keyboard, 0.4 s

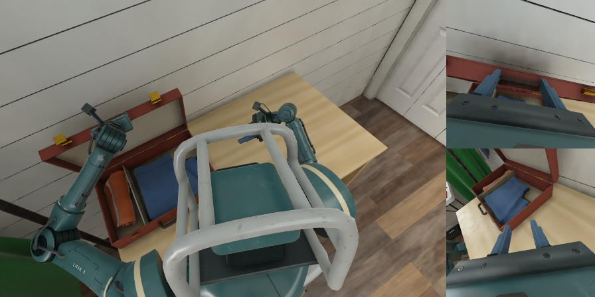R 3 768 551, -82 58 -4, 1 8 100, 40. L -425 572 499, -43 52 74, 86 0 50, 80. Base. Camera 1006, -8 84 54, 100 9 0

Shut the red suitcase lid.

L> d10 f7 s18 x19
